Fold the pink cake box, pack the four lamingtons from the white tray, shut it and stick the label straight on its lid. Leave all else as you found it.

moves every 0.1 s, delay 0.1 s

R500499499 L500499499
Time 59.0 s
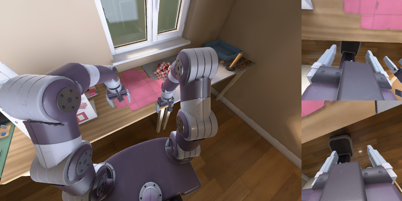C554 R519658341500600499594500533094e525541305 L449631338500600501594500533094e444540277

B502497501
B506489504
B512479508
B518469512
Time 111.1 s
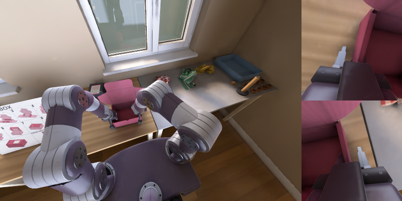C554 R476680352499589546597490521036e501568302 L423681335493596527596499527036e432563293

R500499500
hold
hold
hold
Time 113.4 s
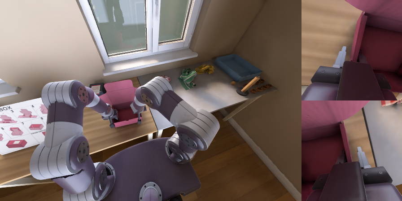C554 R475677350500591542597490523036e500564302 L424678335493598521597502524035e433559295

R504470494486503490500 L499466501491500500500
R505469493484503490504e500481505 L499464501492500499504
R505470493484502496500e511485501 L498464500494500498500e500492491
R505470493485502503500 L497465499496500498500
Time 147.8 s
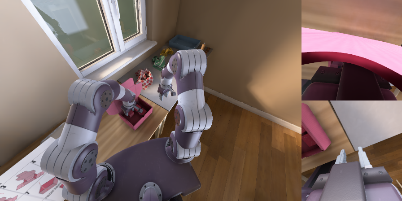C554 R519656365500600500577500564040e525548316 L454669342484598513564501577043e454558293

L500521498501500500517
L500510498
hold
hold
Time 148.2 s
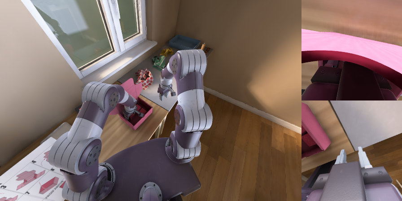C554 R519656365500600500577500564040e525548317 L455679342483598513564501577060e455565298

hold
hold
L499472499
L498446497500500499503
L494444487500499499500
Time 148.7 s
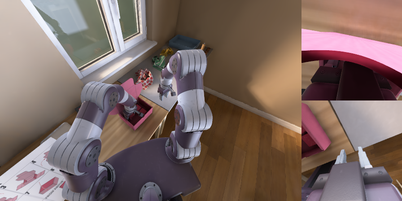C554 R519656365500600500577500564040e525548316 L455675341483598513564500577060e455562295

L488457475500497500500
L479474461499495501500
L472488448499494500505
L470494441499493500500
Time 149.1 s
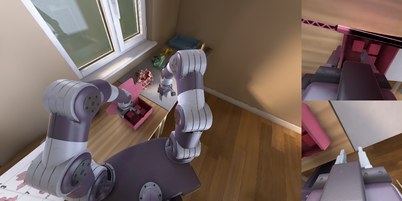C554 R519656365500600500577500564040e525548317 L449657332483598514561499579063e449547281

L468496439499492500500
L467497443499491501500e486486465
Re500500501 L464497450499489501500e487488473
L455497471499484500500
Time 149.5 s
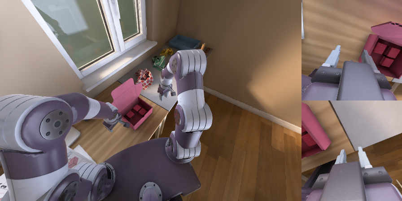C554 R519656365500600500577500564040e525549317 L436655308483598512552499585068e443541264

L446498493499479500500
L440499508498475501500
L437499515499472502500
L436498517499471502500
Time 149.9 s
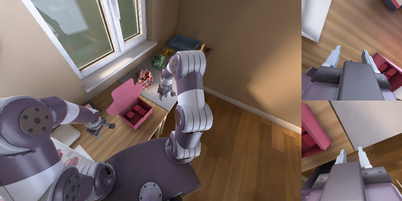C554 R519657365500600500577500564040e525549317 L414655303481598506525499597068e434540265

L436498516500472502500
L438498514500473502500
L440499509500473502500
L446500494500472502500
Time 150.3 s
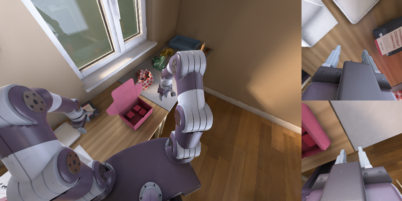C554 R519657365500600500577500564040e525549317 L388655310481598497484500599068e421545274

L453502478500472502500
L459503467500472502500
L461503462500471501500
L463503461500472501500
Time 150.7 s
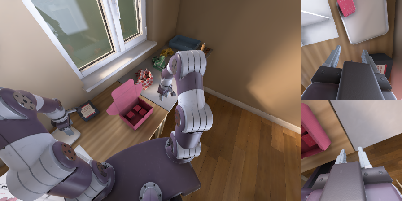C554 R519657365500600500577500564040e525549317 L367656303483598489445500584068e409550274

L463504461499472501500
L463504461499472501500
L466504463500474501500
L479502476500483501500
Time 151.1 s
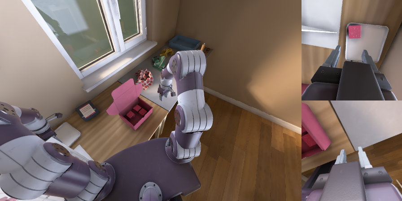C554 R519657365500600500577500564040e525549317 L350658287490598483416501554068e398554269

L493500491
L500499498
hold
hold
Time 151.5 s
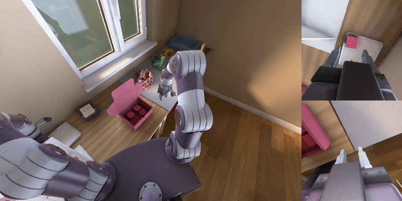C554 R519657365500600500577500564040e525549317 L345658281492598482409500541068e394556267

hold
hold
hold
L502499500
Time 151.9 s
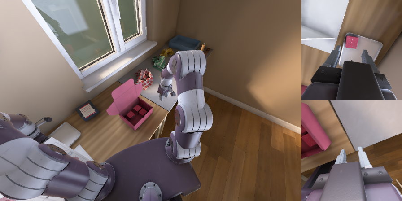C554 R519657365500600500577500564040e525549317 L345658281492598481409500541068e394556267

hold
hold
hold
L498517493
L495536487
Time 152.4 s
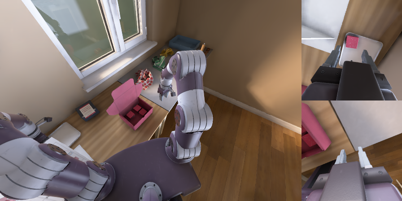C554 R519657365500600500577500564040e525549317 L345658281492598481409500541068e395555267

L496545489
L498542494500501501497
L500529497
L501514499500500501497
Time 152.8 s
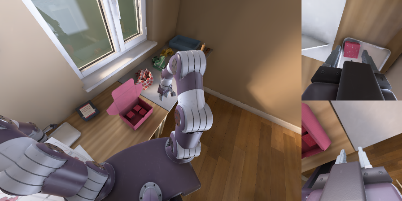C554 R519657365500600500577500564040e526549317 L344676277492598481409501541065e387565269

L501504500
hold
hold
L501499499500500500497
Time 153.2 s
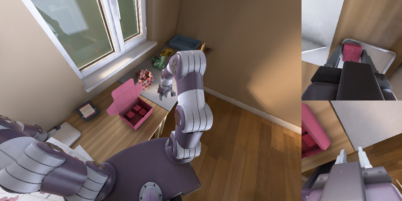C554 R519657365500600500577500564040e525549317 L343680277491598481409500541062e385568270

L501499499500500500496
hold
L501499500500500500497
hold
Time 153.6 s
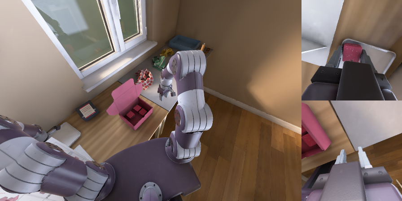C554 R519657365500600500577500564040e525549317 L343680277492598481409500541058e385568269

L501499499501500500497
hold
L500499499500500500497
hold
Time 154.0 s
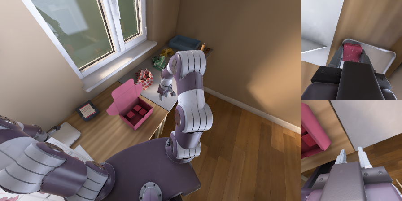C554 R519657365500600500577500564040e525549317 L343680277492598481409500541052e385568269

hold
L501499500500500500497
hold
hold
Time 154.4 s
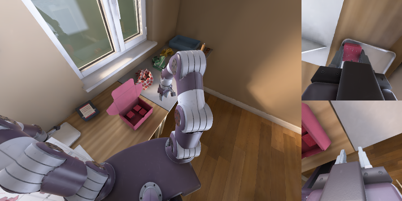C554 R519657365500600500577500564040e525549317 L343680277492598481409500541048e385568269

L501499499
hold
L501495499
L502473501500501500497
L504452504500503500496
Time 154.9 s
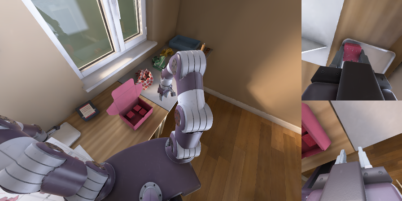C554 R519657365500600500577500564040e526549317 L344678277492598481409501541047e386568269

L510452512500509500509
L517463521500516500497
L524477530500522500500
L528486536500525499500
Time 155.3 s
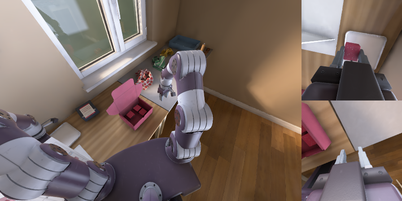C554 R519657365500600500577500564040e525549317 L348660284487598483418499557044e396556268

L530490539500527499500
L530491539500528499500
L533492537500529499500
L536492532501528500500
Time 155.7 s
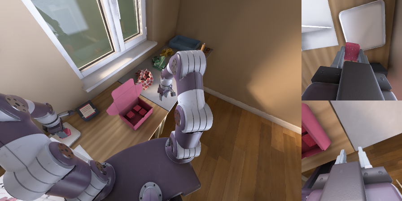C554 R519657365500600500577500564040e525549317 L361656301482598488447500585042e406551273

L544494520501527499500
L553496507501526499500
L560498496500526499500
L565499489500526499500
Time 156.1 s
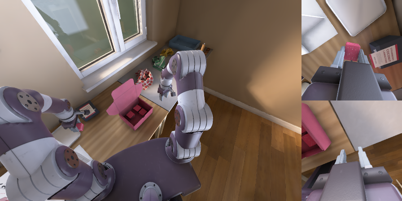C554 R519657365500600500577500564040e525549317 L381655308478598497484500599042e417547273

L566500486500525499500
L566501486500524499500
Re500501500 L565501487500524498500e527490483
L566501488500525498500
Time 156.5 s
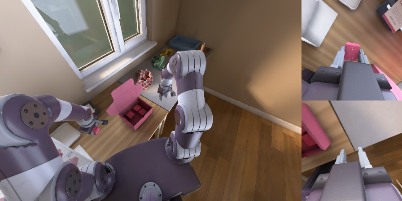C554 R519657365500600500577500564040e525549317 L409655303478597504521500598042e432541265

L563501496500522498500
L559502507500518498500
L555502524499514498500
L551502537499511498500
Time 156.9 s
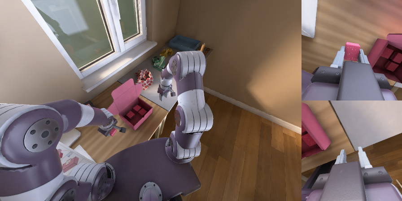C554 R519657365500600500577500564040e525550317 L435655304480597511549500587042e442540261

L549502545500509498500
L548502547500508498500
L549502548500507498500
L545502545501507499500
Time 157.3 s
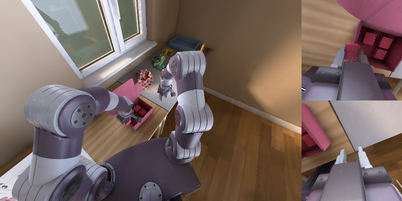C554 R519657365500600500577500564040e525550317 L456656323482598511560502580042e451545274

L529501528
L511499509
L501498500501501498500
hold
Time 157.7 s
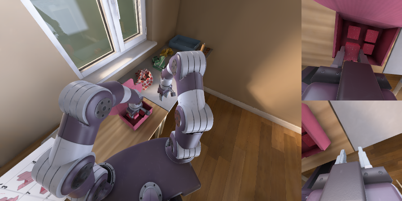C554 R519657365500600500577500564040e525550316 L466657332483598513564501577042e458550282

hold
hold
hold
hold
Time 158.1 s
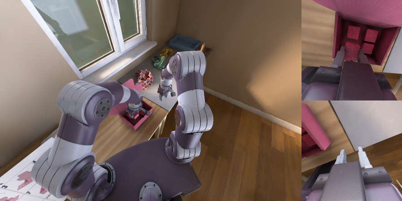C554 R519657365500600500577500564040e525550317 L466657333484598513564500577042e457549282

hold
L498499498
hold
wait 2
L500519498
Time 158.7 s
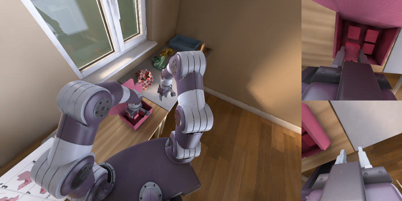C554 R519657365500600500577500564040e525550317 L466657332484598513564500577042e457549282

L500538496
L499545497
L499543498
L500533498501500500500
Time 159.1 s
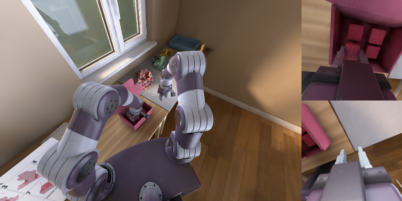C554 R519657365500600500577500564040e525550317 L466670332484598513564501577042e460557288

L500520498501500500517
L500509499
hold
hold
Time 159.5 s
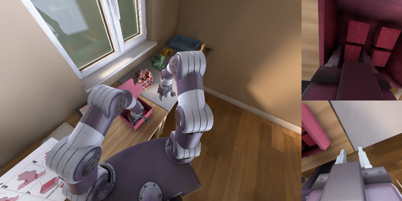C554 R519657365500600500577500564040e525550317 L466680332484598513564501577059e462564292

hold
hold
R500497499 L500498499
R500493499e500500500 L500494499e501493503
R499487499e500487501 L499488499e501487503
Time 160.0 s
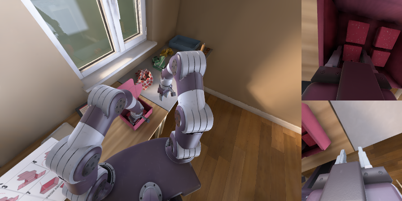C554 R519657365500600500577500564040e525549316 L466680332484598513564500577059e462564292

R499481499e500480502 L499482499e500482501
R499476499e500475502 L499476499e500477501
R500473498e500474500 L500472498e500474499
R500470499e500474498 L500470499e499472498
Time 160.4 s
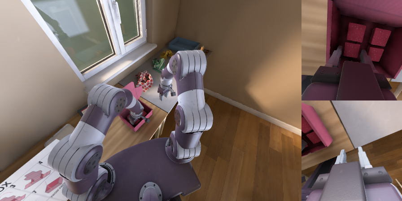C554 R519656365500600500577500564040e525550316 L466679331484598513564500577059e462564293

R499472499e500476498 L500472499e499474499
R499475499e500477500 L499476499e500477500
R499477499e500478501 L499477499e500478500
R500477499e500478501 L499477499e500478500
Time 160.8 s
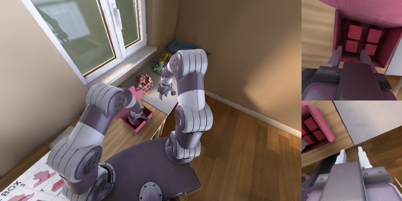C554 R519654365500600500577500564040e525549316 L466678332484598513564500577059e462563292

R500479498e500479501 L500479499e500479501
R500478498e500479501 L500479499e500479501
R499476499e500478500 L500477499e500477500
R499476499e500478500 L499477499e500477500
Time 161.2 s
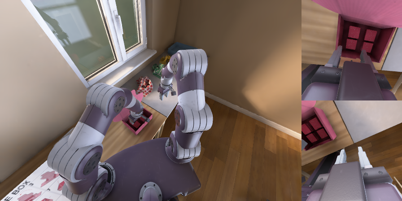C554 R519655365500600500577500564040e525549316 L466678332484598513564500577059e462563292

R499478499e500479501 L499478498e500478500
R499481498e500480502 L499480498e500481501
R499484499e500481504 L500484499e501483503
R500490499e500488503 L500491499e501490503
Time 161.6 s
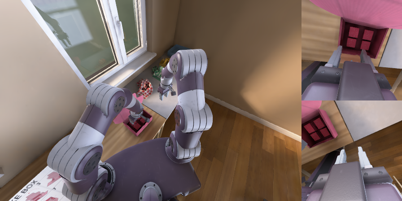C554 R519655365500600500577500564040e525549316 L466679332484598513564500577059e462563292

hold
hold
L499498499
hold
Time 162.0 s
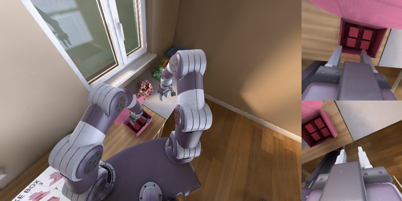C554 R519656365500600500577500564040e525549317 L466680331484598513564500577059e462563293

hold
R491499496501487502500 L505475494500500500497
R484499494501474504500 L508454490500502500496
R481499492502468504500 L498458490500510500500
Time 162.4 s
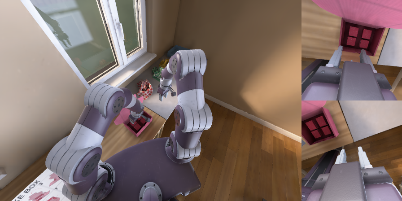C554 R517657364498600500568501573040e524548316 L467673330484598513564500577055e462560290

R481499492502467504500 L484475494499518500497
R480500493501467505500 L474487498499525500500
R480500494501467505500 L470493500499528500500
R481500493501467505500 L469495500499530500500
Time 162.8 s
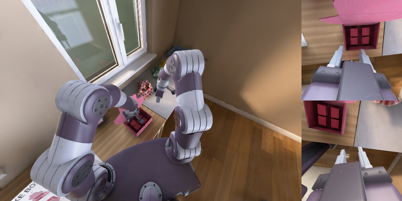C554 R509657362491600500525503597040e523548316 L460663329489598517584500554052e456550283

R482500491501467505500 L469494499499532500497
R482500491501468505500 L469494498499533500500
R483499492502471505500 L469495499499534501500
R489499495501482503500 L469495499499535501500
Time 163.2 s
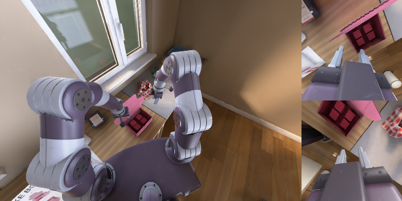C554 R501657358485599495477501597040e521549315 L447661329498598519600500510049e446546282

L470495499500534500497
L470495499500534500500
L470494498500535500497
L470494498500534501500
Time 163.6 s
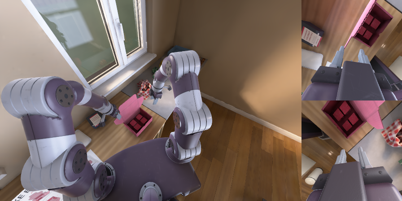C554 R499657358484599494467500594040e520549315 L433659329507598518591500460043e436545281

L469495498499533501497
L469496498499532501500
L469496498500531501500
L468495497500530501500
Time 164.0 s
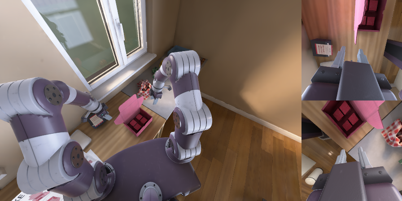C554 R500657358484599494467500594040e520549315 L420657329514598512562500421040e427546281

L470495497499527501500
L480496498499518501500
hold
hold
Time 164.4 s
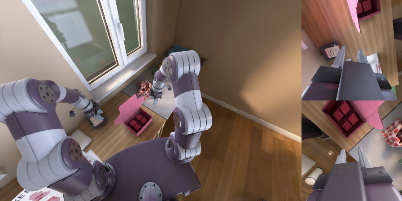C554 R500657358484599494467500594040e521549315 L410656328517598506534500406040e421548282

hold
hold
hold
hold
L501500500
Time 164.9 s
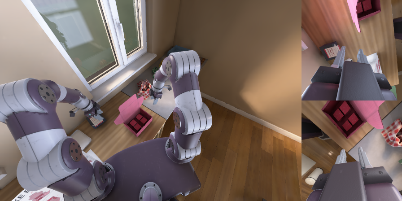C554 R500657358484599494467500594040e520549315 L410656328516599506534500406040e421548282

hold
hold
hold
B500498502
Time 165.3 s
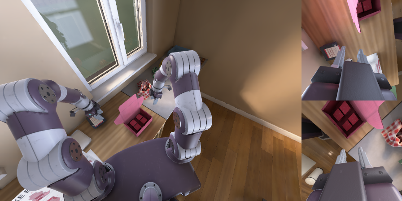C554 R500657358484599494467500594040e520549315 L410656328516599506534500406040e421548282

B499490511
B497478524
B495466537
B495456549
